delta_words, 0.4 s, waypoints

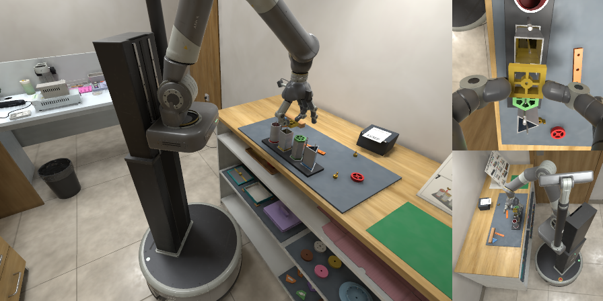R 261 441 819, 1 100 0, 88 -1 48, 33, tips 0 -30 158, 30 98 175, 0 26 160, -30 95 176. Base. Camera 605, -1 58 82, 100 2 0

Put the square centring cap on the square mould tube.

R left 7 down 10 away 21 tipleft 1 close 15t500507497i500500500m500490496r500500500 B500500500
